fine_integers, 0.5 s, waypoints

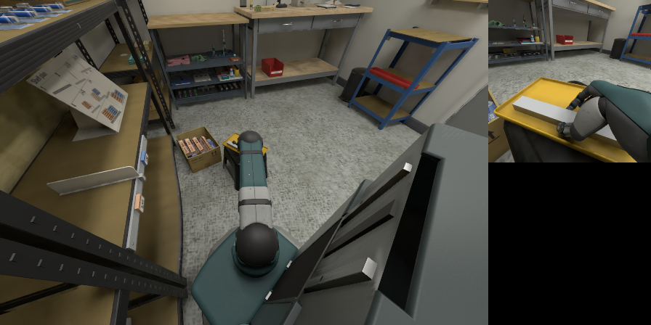R 621 -501 290, 61 6 -79, 12 -99 2, 14, tips 15 26 124, 15 67 125, 7 45 63. Base. Head -46 49. Camera -6 116 1129, 46 -48 -75, -72 -69 0
62060,-50107,28984,-29450,-1833,-10177,1438,1499,2645,12401,1468,6697,12548,666,4469,6305,0,0,0,-8083,8490

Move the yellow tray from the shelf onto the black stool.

61976,-50120,28864,-29466,-1819,-10141,2886,1487,1655,12402,1463,7669,12550,666,4236,7199,3,0,-5,-8065,8490
